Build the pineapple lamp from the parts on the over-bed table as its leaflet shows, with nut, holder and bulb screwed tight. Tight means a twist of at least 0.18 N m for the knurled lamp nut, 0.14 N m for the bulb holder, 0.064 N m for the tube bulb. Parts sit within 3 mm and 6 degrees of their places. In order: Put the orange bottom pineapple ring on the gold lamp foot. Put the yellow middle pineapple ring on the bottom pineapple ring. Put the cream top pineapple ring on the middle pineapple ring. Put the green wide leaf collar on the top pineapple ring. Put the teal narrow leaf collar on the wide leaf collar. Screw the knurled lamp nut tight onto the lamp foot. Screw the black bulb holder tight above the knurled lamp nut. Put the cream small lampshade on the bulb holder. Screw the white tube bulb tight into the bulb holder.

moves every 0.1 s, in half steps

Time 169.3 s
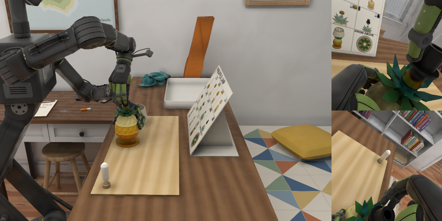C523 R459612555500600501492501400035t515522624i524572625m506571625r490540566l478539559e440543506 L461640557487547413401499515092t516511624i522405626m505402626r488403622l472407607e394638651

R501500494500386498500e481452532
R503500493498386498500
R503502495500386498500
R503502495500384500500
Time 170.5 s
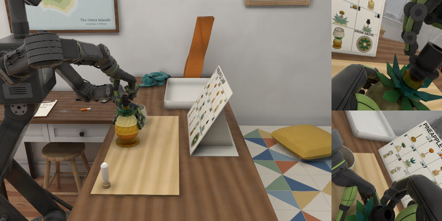C523 R460612556501600500574500567035t515522624i524572625m506571625r490540566l478539559e419548461 L461640557487547413401499515092t516510624i522405626m505402626r488403622l472407607e394638651

R505500495502472500500
hold
R501500494
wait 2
R501502492t500506500i500495500m500495500
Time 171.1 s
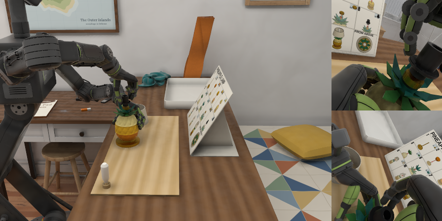C523 R460612556501600500569499572035t515522624i524572625m506571625r490540566l478539559e418550460 L461640557487547413401499515091t516510624i522405626m505402626r488403622l472407607e394638651

Rt500502500i500499500m500500501
Rt500507499i499497500m500498500r500500499l500500499
Rt500504500i500496500m500496500r499500500l501500500
Rr499500500
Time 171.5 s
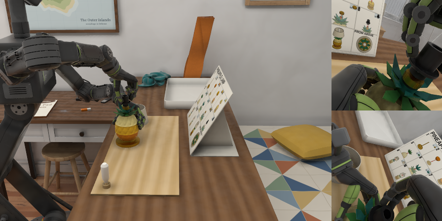C523 R460612555501600500569499572026t515527624i523568625m506569625r490540566l478539559e417550460 L461640557487547413401499515091t516510624i522405626m505402626r488403622l472407607e394638651

R501500494500504500500t500498500i500496500m500495500r500500501
R501500494500530502500i500496500m500495500
R501502494500560502500t500505499i500498500m500499500r500500499
R501502494500586500500t501513497i499496498m500497498r500500497l500500498
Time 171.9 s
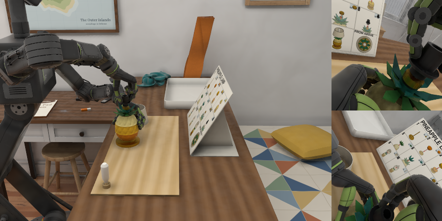C523 R460612555500600500584500555023t515526624i524564626m506563625r490540566l479539559e419548462 L461640557487547413401500515091t516510624i522405626m505402626r488403622l472407607e394638651

R501502494500600500500t502519495i499493497m500495497
R501500494500610500500m500494497r500500497l501500497
R501500496500614500500i499492498r500500497
R503500495498616500500t503515496l501501497
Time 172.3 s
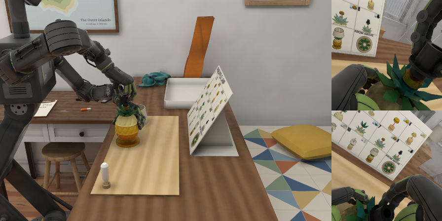C523 R460612555500600501598500479019t514529624i524564625m506562624r490540563l479539556e430542479 L461640557487547413401500515091t515509624i522405626m505402626r488403622l472407607e394638651

R501500494498616500500r500500497e552472659
R501500494498616500500t504516496r500500497l500500498
R501500494498618502500m500496499l500500498e527482641
R501502494500616502500r500501497l500500498e511474630
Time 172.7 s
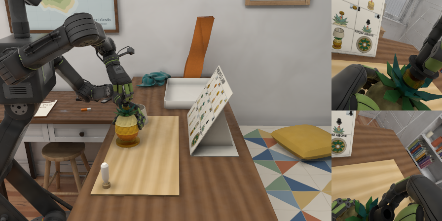C523 R459612555500600501548500412019t513528624i524563625m506562624r490540559l479540554e437539500 L461640557487547413401500515091t515509624i522405626m505402626r488403622l472407607e394638651

R501500494500618500500
R501500494500618502500e516512591
R501502492500616502500t506517495r500501498l500501499
R499502494500618502500
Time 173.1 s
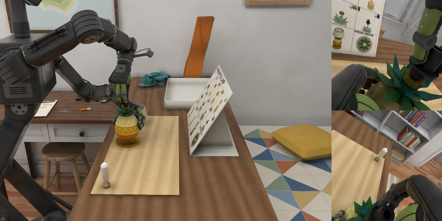C523 R459612555501600500465501406019t513528624i524563625m506562624r490541557l479540552e439539509 L461640557487547413401500515091t515509624i522405626m505402626r488403622l472407607e394638651

R499502494500620502500
R501502494500618502500t506517495r499502499l500501499
R501502494502618502500
R499502494502618502500
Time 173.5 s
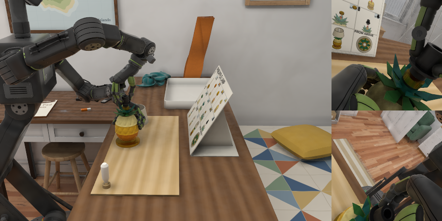C523 R459612556501600500406501466019t513529624i524563625m506562624r490543556l478542551e440544504 L461640557487547413401500515090t515509624i522405626m505402626r488403623l472407607e394638650

R499502494502618502500
R501500494502618502500
R501502494502618502500
R501502494502618500500t507516495i498493498e473494442
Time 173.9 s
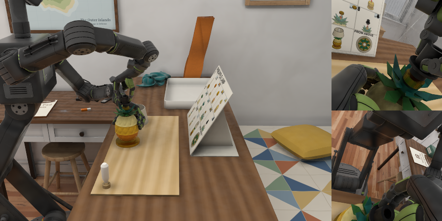C523 R460612556501600499413501550019t513529624i524564625m506562624r490543556l478542551e435544487 L461640556487547413401499515091t515509624i522405626m505402626r488403623l472407607e394638651

R501500494502618500500e465490439
R501500496504618499500e461480450
R499502496504618499500
R499500496504604501500e465444496
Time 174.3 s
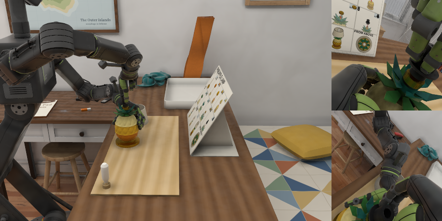C523 R460612555501600498482502598019t516529624i524564625m506562624r490543556l478542551e423542470 L461640556487547413401499515091t515509624i522405626m505402626r488403623l472407607e394638651

R500500498504586501500e477440518
R500500498504552499500
R500500498504522499500
hold
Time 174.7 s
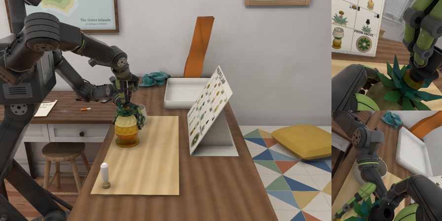C523 R460612555500600500523500597019t516529624i524564625m506562624r490543556l478542551e417537467 L461639556487547413401499515091t515509624i522405626m505402626r488403623l472407607e394638651

hold
Rt502510498i499495499m500498499
R500500500500500500500t500502500i500499500m500499500
Rt500498500i500502500m500502500
Rt501497500i500504500m500504500
